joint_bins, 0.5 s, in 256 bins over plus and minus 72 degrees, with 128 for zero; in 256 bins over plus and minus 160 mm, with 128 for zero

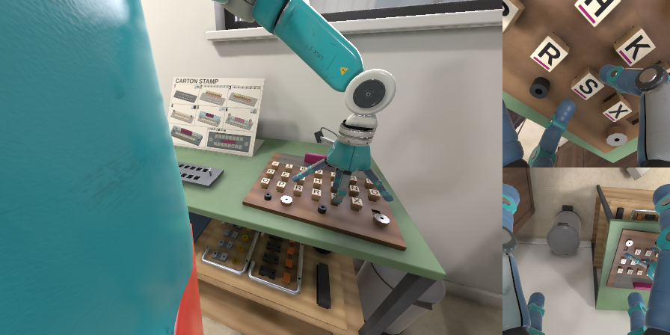R joints 99 38 -51 83 101 -116 -19, 450 -108 410, -1 0 -100, 0 100 0, 126, tips 0 -73 123, 72 0 123, 0 72 123, -72 0 123. L joints 87 53 -109 100 -89 54 100, 450 247 46, 0 0 -100, 79 62 0, 34, tips 0 24 123, 97 0 108, 0 -23 123, -97 0 108. Torso joints 472. Base. Head 60 30. Camera 122 78 291, 43 75 -50, 87 -50 0

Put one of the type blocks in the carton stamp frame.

128 128 128 128 128 128 128 255 128 128 128 128 128 128 128 128 128 128 128 128 126 127 128 127 127 127 128 70 128 128 128 128 128 128 128 128 128 128 128 128 128 128 128 128 128 128
